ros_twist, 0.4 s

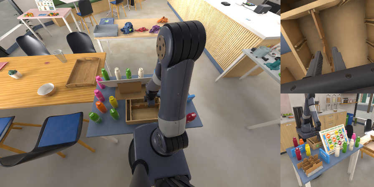R 335 38 922, 0 0 -100, -100 2 0, 24. Base. Head -6 57. Camera 10 146 1602, 54 -6 -84, -11 -99 0

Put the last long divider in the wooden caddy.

twist: {linear: {x: 0.003, y: -0.004, z: 0.061}, angular: {x: 0.00, y: 0.00, z: 0.00}}
gripper: {position: 0.024}
cmd_vel: {linear: {x: 0.000, y: 0.000}, angular: {z: 0.000}}
head: {pan: 0.00, tilt: 0.00}
